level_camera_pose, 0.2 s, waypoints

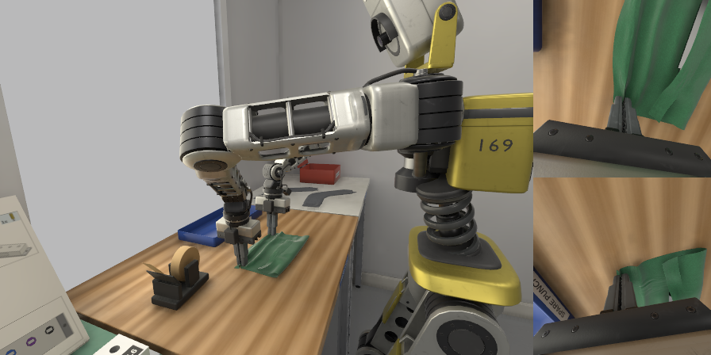R 9 372 868, -5 99 -11, 90 0 -44, 2. L -77 372 674, 5 99 11, 90 0 -45, 3. Base. Camera 386, -1 20 98, 100 3 0
R502593467495599489590500456002 L481593419505599511590500455003 B500500500

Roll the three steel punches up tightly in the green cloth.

R503594467495599489590499456005 L482594418506599510590500455006
